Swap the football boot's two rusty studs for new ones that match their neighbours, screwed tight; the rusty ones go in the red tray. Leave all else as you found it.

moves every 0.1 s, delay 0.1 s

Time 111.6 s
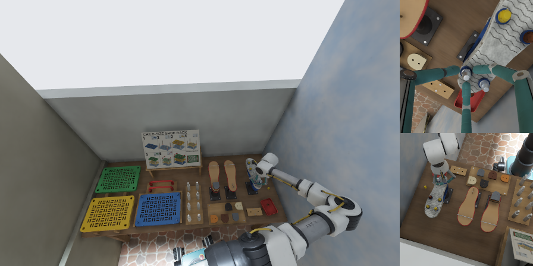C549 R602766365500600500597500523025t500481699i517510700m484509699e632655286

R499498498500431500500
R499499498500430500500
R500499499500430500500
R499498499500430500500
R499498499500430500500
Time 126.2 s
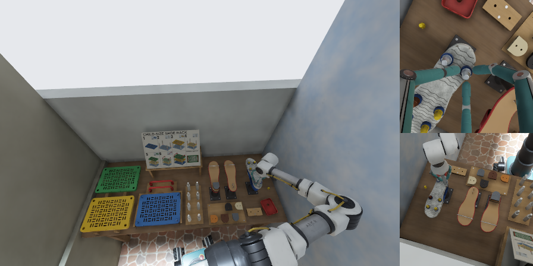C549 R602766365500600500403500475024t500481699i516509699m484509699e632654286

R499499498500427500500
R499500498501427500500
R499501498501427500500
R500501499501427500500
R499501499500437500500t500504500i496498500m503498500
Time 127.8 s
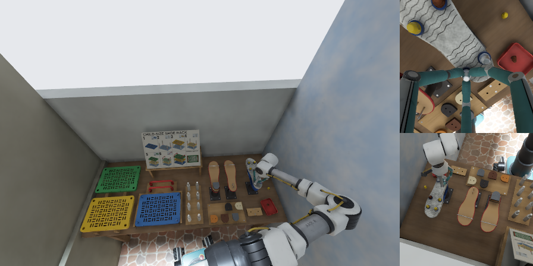C549 R602767365500600500533500406011t500488698i510506699m489506698e632655286

R499499498500559499500i491495496
R499499499500568499500i490496496
R499499499500571500500m508494497
R499498499501572500500t500507498i489495496m509494497
R499498499500572500500i488495496m509493496
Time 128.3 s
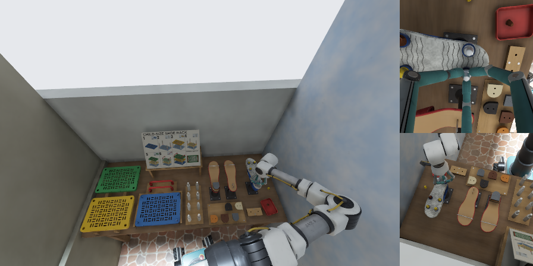C549 R602767365500600500454500411010t500489698i510505699m490506698e632655286

R499498499500573500500t500508498m510493496
R499499499500573500500t500508497i487494495m510492495
R499499499500573500500
R499498499500572500500m510492496
R499498499500572500500
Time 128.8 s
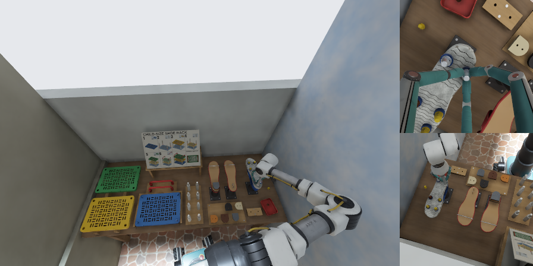C549 R602767365500600500400500497010t500489698i510505699m490506698e632655286

R499498499500572500500
R499498499500572500500
R499498499500573500500
R499499499500573500500
R499499499500573500500
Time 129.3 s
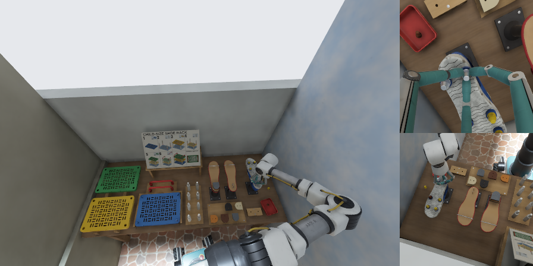C549 R602767365500600500448500585010t500488698i510505699m490506698e632655286

R499498499500572500500
R499498499500572500500
R499498499500572500500
R499498499500573500500
R499498498500573500500
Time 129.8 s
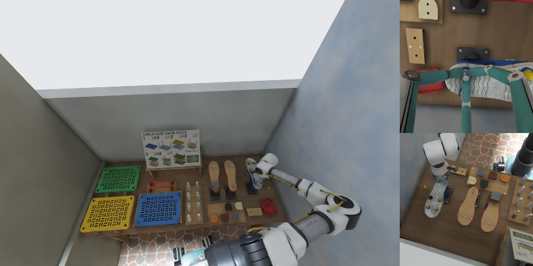C549 R602767365500600500549500587010t500488698i510505699m490506698e632655286

R499499498500573500500
R499499498500572499500
R499498498500569499500t500506498i490496496m508495496
R499498499500553500500t500502499i497499499m503498499
R499498499500535500500t500499500i501500500m499500500
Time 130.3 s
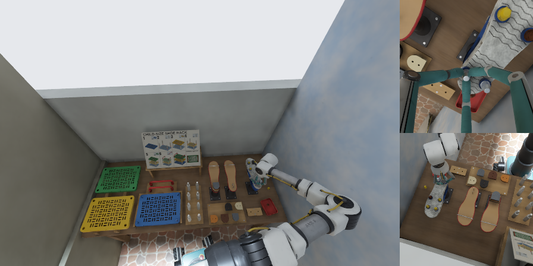C549 R602767365500600500600500501010t500488698i510505699m490506698e632655286

R499498499500517500500t500499500i501501500m499500500
Rt500498500i501501500m498500500
Rt500498500i501501500m498501500
Rt500497500i502502500m497501500
Ri503502500
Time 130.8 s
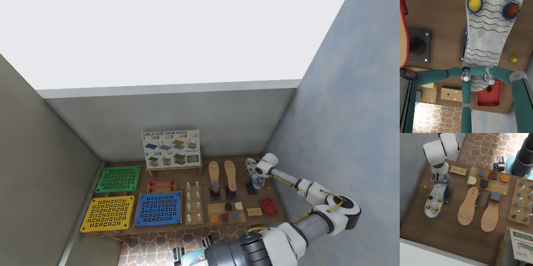C549 R602767365500600500595500470015t500486698i512506699m487507699e632655286

Rt500498500i503502500m498501500
R499498498501493500500t500498501i503502500m498501500
R499497498501481500500t500498501
R500497498500464500500m499501501
R500496499500447500500t500499500
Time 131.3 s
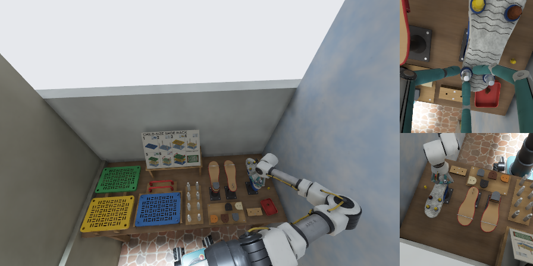C549 R602767365500600500597500477024t500482699i516509699m484509699e632655286

R500496499500435500500
R499497499500430500500
R499498498500428500500
R499499498500427500500
R499499499500427500500
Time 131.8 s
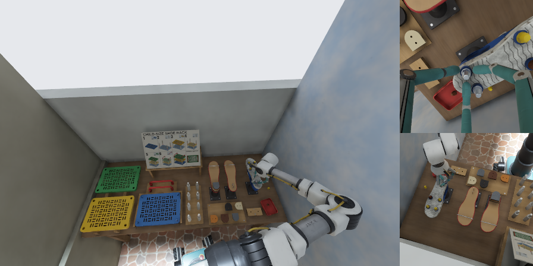C549 R602766365500600500579500561026t500481699i517510699m483510700e632654286

R499498499500427500500
R499498499500427500500
R499498499500427500500
R499499499500427500500
R499499498500428500500
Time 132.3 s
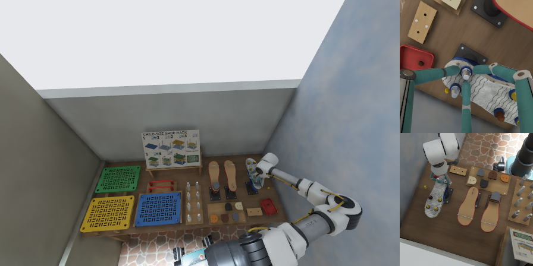C549 R602766365500600500484500599026t500481699i517510699m483510700e632654286

R499499498500428500500
R499498498500427500500
R499498499500427500500
R499498499501427500500
R499499499501427500500
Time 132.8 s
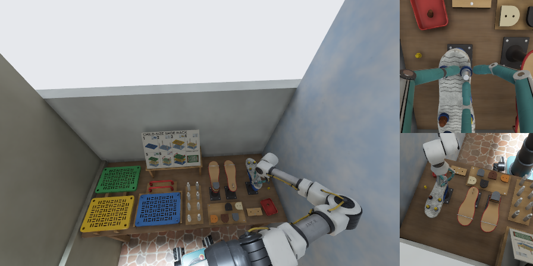C549 R602766365500600500406500534026t500481699i517510699m483510700e632654286

R500498499500427500500
R500498499500427500500
R499498499500427500500
R499499499500427500500
R499500498501427500500
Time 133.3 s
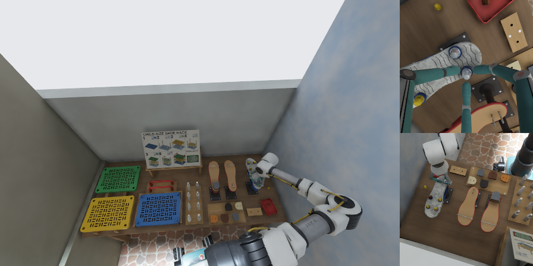C549 R602766365500600500425499434026t500481699i517510699m483510700e632654286

R499501498501428500500
R499502498500428500500
R499501499500438500500t500504501i497498501m505497500
R499500499500455500500
R499499499500475500500t500505500i496498500m505497500
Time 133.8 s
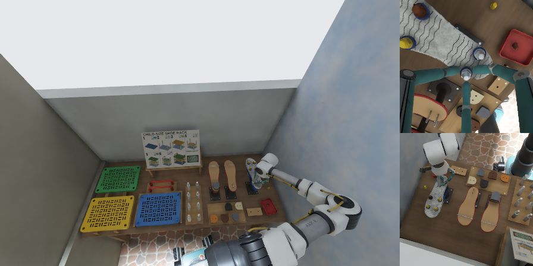C549 R602767365500600500518500402023t500482700i516509699m485509700e632655286

R499499498500489500500t500505500i495497500m504498500
Rt500505498i494497498m505497498
R499499499501499500500t500508497i491495496m510494496
hold
hold
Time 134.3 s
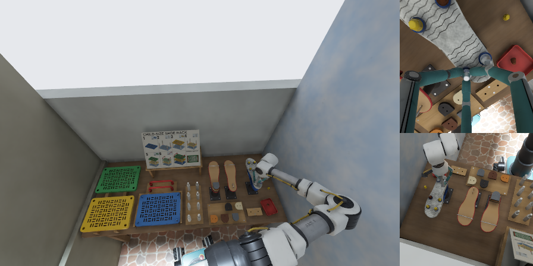C549 R602767365500600500540500408011t500488699i510506699m490506699e632655286

Ri492495497m510494496
R499498499500502500500
R499498499500513500500
R499498499500528500500t500507498i491495497
R499498499500547500500m511494496
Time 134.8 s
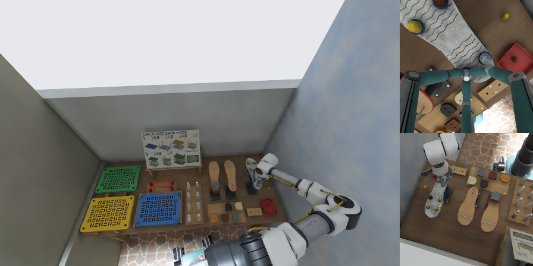C549 R602767365500600500533500405010t500489699i511506699m490506699e632655286

R499498499500561500500i490495496m510493495
R500498499500570500500
R500498498500574500500
R500498498500575500500
R499498498500575499500t500508497i488495495m511491495
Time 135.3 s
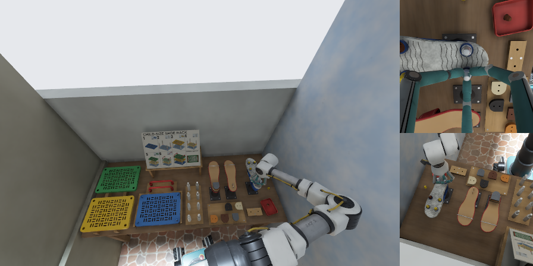C549 R602767365499600500445500417010t500489699i511505699m491506699e632654286

R499498499500575500500t500509496i487495495m512491495
R499498499500575500500
R499498499500575500500t500509497m512491495
R499498499500574500500
R499498499500574500500
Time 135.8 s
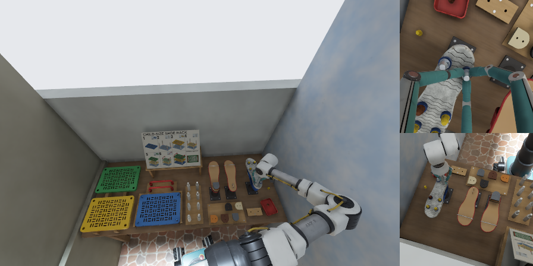C549 R602767365500600500401500511010t500489698i510506699m491506699e632655286

R499498499500575500500
R499498498500575500500
R499498499500575500500
R499498499500575500500
R499498499500575500500
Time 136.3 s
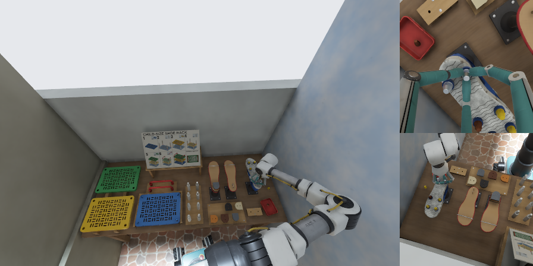C549 R602767365500600500464500593010t500489698i510506699m491506699e632655286

R499498499500575500500
R499498499501572500500
R499498499501555500500
R499498498500536500500
R499498499500517500500
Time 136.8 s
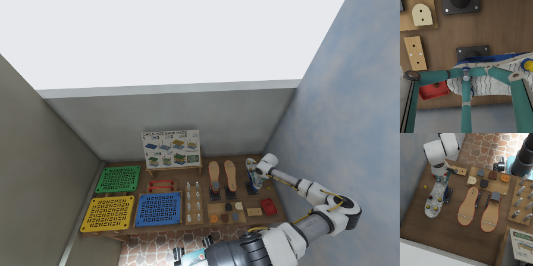C549 R602767365500600500557500582010t500488699i510505698m490505699e632655286

R499498499500507500500
hold
hold
Ri487496496m511490495
hold
R499498499500502500500t500515494i480492492m518486491
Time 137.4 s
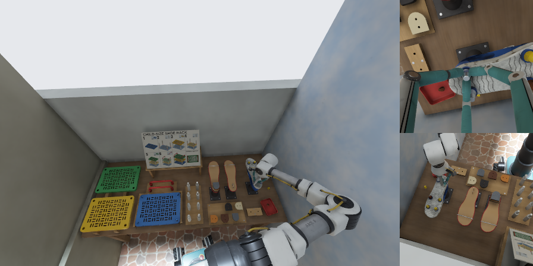C549 R602767365500600500565500576010t500488699i510505699m491506699e632655286

R499498499500506500500t500519493i476490490m522484489
R499498499500510500500i476490489m523484488
R499498499500511500500
R499498499500512500500i476490489
R499498499500512500500
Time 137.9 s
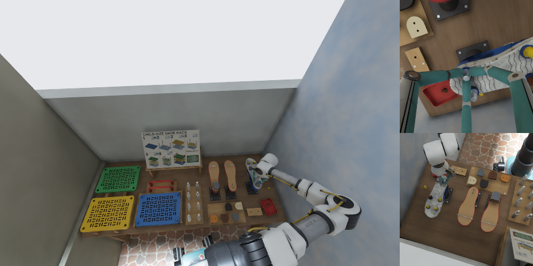C549 R602768365500600500571500570009t500489698i510505698m491506699e632655286

R499498499500512500500
R499498499501512500500m522482488
R499498499501512500500
R499498499500512500500
R499498499500512500500i474492489m521481489
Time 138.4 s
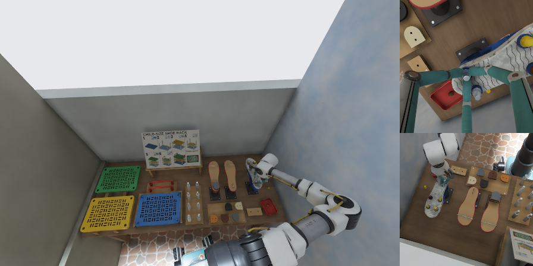C549 R602768365500600500582500557009t500489698i510504698m491506699e632655286

R499498499500512500500
R499498499500512499500
R499498499500511499500
R499498499500510500500
R499498499500509500500i473493489m519480489
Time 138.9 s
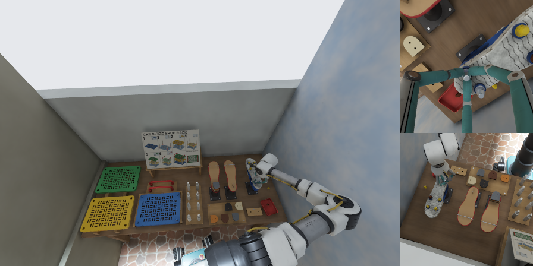C549 R602768365500600500591500542009t500489698i511504699m492506699e632655286

R499498499500509500500
R499498499500509500500
R499498499501509500500i472494488m519479488
R499498499501509500500
R499498499500508500500
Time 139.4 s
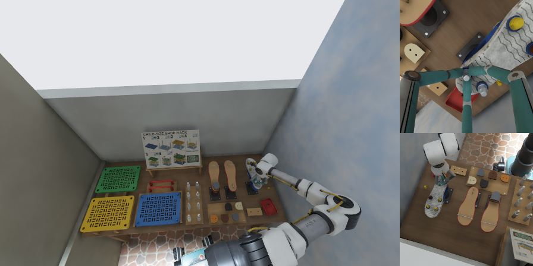C549 R602768365500600500595500530009t500489698i511504699m492506699e632655286

R499498499500508500500i472495488m519478488
R499498500500507500500
hold
Ri471496488m518477488
hold
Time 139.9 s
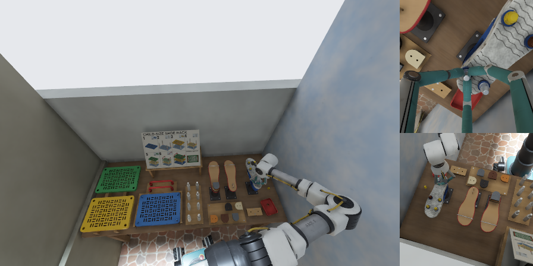C549 R602768365500600500598500520009t500489698i511504698m492507699e632655286

hold
R499498499500493500500t500509497i485497495m510489495
R499498499500486500500t500501500i500500501m501500500
R499498499500487500500t500499500i501500500m499500500
R499498499500492500500t500498500i501501500m499500500
Ri501501499m498500499
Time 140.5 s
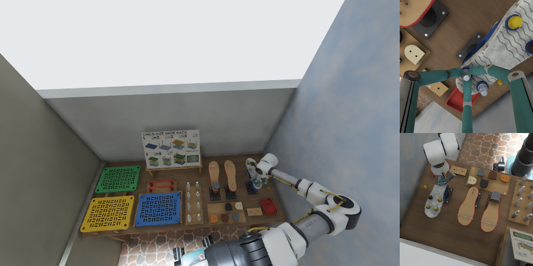C549 R602767365500600500595500531012t500487699i512504699m491508699e632655286

Rt500498500i502501500m498501500
Rt500497500i503502500m497502500
Rm496502500
R499498499t500498500i502503500
R499492499t500498500m497500500
